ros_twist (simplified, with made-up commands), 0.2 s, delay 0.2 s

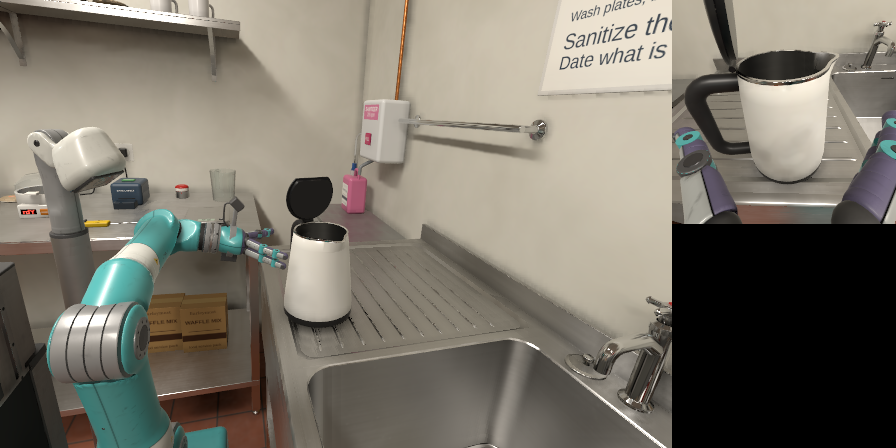R 300 197 167, 98 4 -17, 4 -100 0, 106, tips 0 -85 109, 10 86 108, -10 87 108. Camera 212 -478 436, 28 91 -31, 96 -28 6

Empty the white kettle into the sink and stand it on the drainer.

twist: {linear: {x: 0.142, y: 0.007, z: -0.026}, angular: {x: -0.01, y: 0.00, z: 0.04}}
gripper: {position: 0.106}
thumb: {thumb_x: 0.000, thumb_y: -0.027, thumb_z: -0.020}
index: {index_x: 0.000, index_y: -0.016, index_z: 0.012}
middle: {middle_x: 0.000, middle_y: -0.012, middle_z: 0.008}
